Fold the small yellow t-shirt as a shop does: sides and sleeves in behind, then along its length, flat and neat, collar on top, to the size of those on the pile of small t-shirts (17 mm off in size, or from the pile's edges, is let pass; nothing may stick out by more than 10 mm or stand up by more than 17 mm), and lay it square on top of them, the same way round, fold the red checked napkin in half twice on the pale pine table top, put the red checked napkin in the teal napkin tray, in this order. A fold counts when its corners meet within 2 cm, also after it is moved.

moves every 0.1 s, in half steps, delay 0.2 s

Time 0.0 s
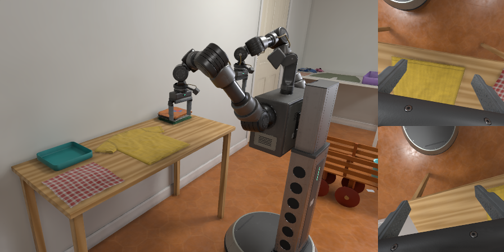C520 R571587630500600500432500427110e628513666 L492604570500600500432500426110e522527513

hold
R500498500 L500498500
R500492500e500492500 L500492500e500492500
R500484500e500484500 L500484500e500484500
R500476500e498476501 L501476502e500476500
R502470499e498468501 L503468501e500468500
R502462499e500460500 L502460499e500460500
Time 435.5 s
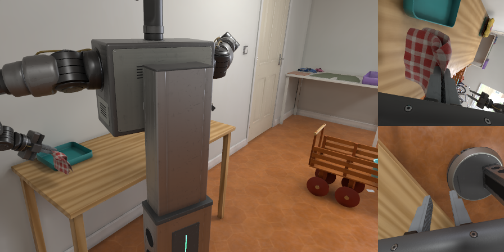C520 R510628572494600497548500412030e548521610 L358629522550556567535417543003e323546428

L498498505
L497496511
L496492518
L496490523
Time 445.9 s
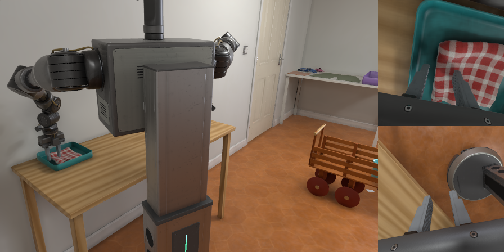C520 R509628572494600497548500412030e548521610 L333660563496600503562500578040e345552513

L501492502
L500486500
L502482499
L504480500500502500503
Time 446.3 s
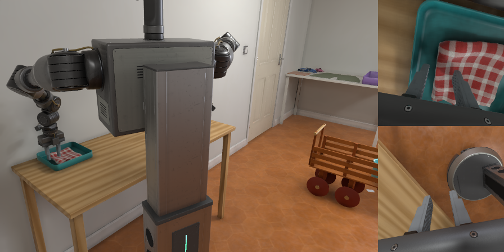C520 R510628572494600497548500412030e548521610 L334659563496600503562500578040e345551512

L507484501
L513486502502500499500
L522490502501500497500
L528492501501500497500
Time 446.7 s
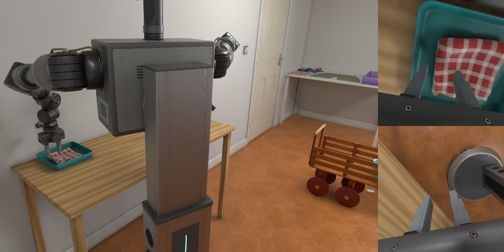C520 R510628572494600497548500412030e548521610 L335655563496600504563500578043e343548512

L530496501503500496500
L530498501503500496500
L532504500500500496500
L531510499
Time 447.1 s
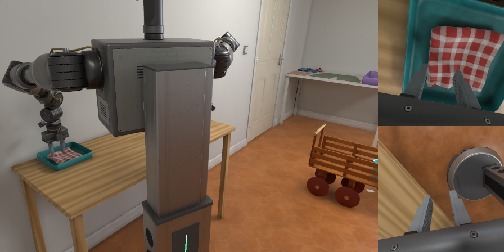C520 R510628572494600497548500412030e548521610 L341654563498600505563497578043e342547511

L530514500501500497500
L522518502501500497503
L513520502
L507520501
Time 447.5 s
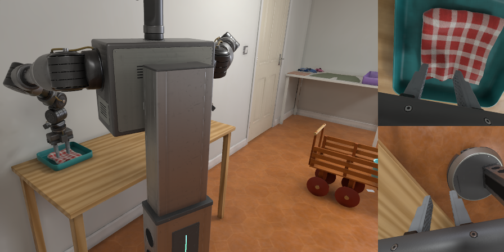C520 R510628572494600497548500412030e548521610 L347657563500600505563496578043e343549511

L503522498
L500518500
L500516500
L500510500
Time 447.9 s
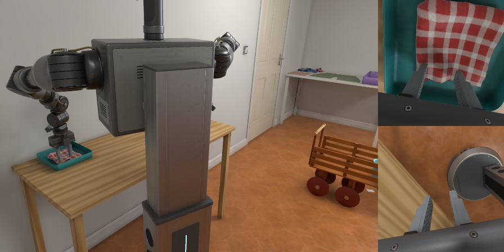C520 R510628572494600497548500412030e548521610 L347661563501600504563496578046e345552512

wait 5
L500502500
hold
hold
hold
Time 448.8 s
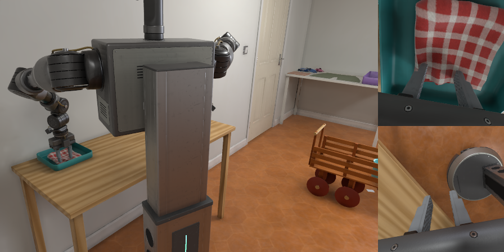C520 R510628572494600497548500412030e548521610 L348663563501600505563496578046e345553512

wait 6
L500502500
hold
hold
hold
L498500501502500499497
L497502499
L498502497500500500494
L498500497
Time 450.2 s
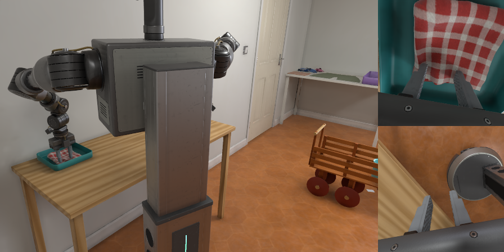C520 R510628572494600497548500412030e548521610 L347663563501600505563495578044e345554512

L498500497500500500496
hold
L498502497
hold
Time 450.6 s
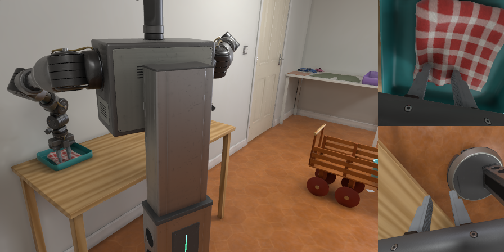C520 R510628572494600497548500412030e548521610 L347663563501600505563496578036e345554512

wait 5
L500502500
hold
hold
L499502498
hold
hold
L500502500
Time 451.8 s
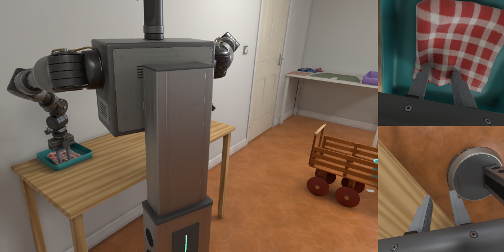C520 R510628572494600497548500412030e548521610 L347663562501600505563496578036e345554512

hold
hold
L498502501
hold
L500502500
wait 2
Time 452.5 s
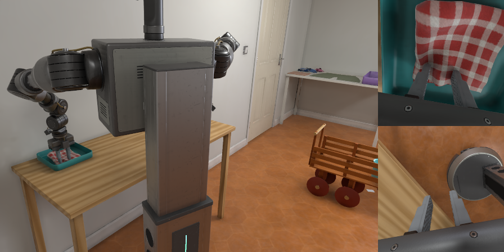C520 R510628572494600497548500412030e548521610 L347664563501600505563496578036e345554512

hold
L500502500500500500496
L499502498
L496504497500500500491
L496502497
L498502497499500498503
hold
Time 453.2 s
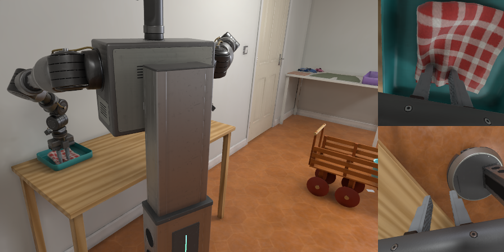C520 R510628572494600497548500412030e548521610 L346664562501600505563496578027e345554512

hold
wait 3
L500498500
L499494498
L497490499
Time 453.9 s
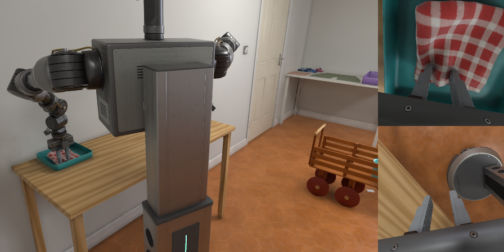C520 R510628572494600497548500412030e548521610 L346664562501600504563496578030e345554512

L498484501503500501500
L501476502
L502470499502500499503
L503464496
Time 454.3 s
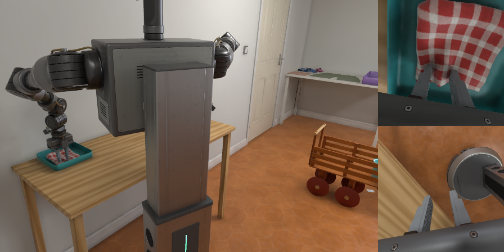C520 R509628572494600497548500412030e548521610 L346661562501600505563496578030e343552510

L502456495502500499507
L506448490
L509442483503500501504
L514444476504500500500
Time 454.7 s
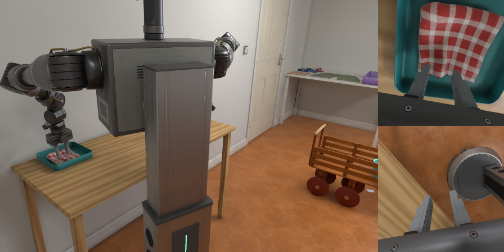C520 R509628572494600497548500412030e548521610 L346653561501600506563494578037e339546507

L514448472503500498504
L516450463503500498500
L520452454505500497505
L522454444505500497500
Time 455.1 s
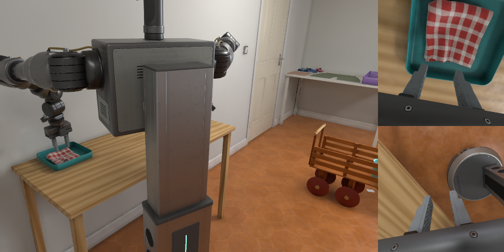C520 R510628572494600497548500412030e548521610 L349642556502600509563492577045e333538500

L524456436504500495504e469470440
L527460433504500495500e473470444
L528468432505500497500
L527474433503500498500
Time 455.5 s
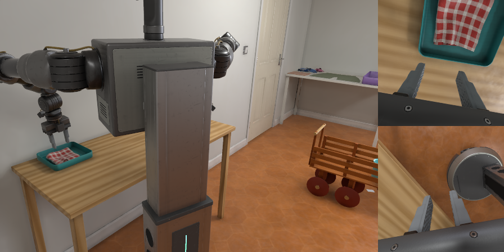C520 R509628572494600497548500412030e548521610 L354632545504599513563488577054e326532487

L525476434503500496503
L526480435504500495500
L524484436504500495500
L523486439504500495500
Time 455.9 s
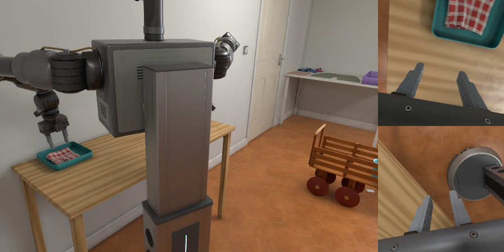C520 R510628572494600497548500412030e548521610 L359627531505599516562484577057e322530475

L520490445
L519494455503500496500
L515496462501500497503
L511498471502500499500
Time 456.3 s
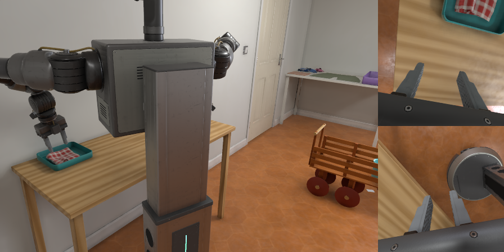C520 R509628572494600497548500412030e548521610 L363624519508598519562481576057e320530464

L509500479
L505500488
hold
hold
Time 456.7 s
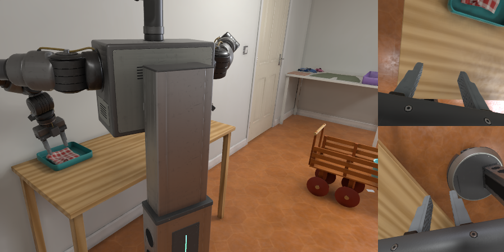C520 R510628572494600497548500412030e548521610 L366624513508598520561479576060e319531460

L500500500
hold
hold
hold
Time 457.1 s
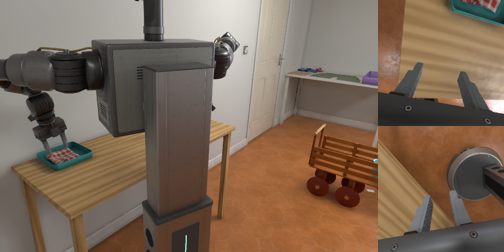C520 R510628572494600497548500412030e548521610 L366624513508598520561479576060e319531460

hold
hold
hold
hold
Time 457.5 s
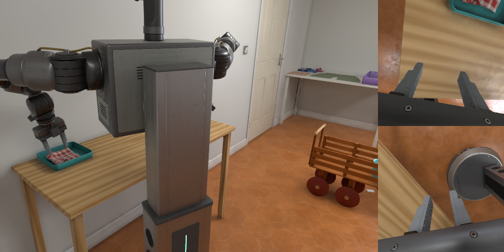C520 R509628572494600497548500412030e548521610 L366624513508598520561479576060e319531460

done
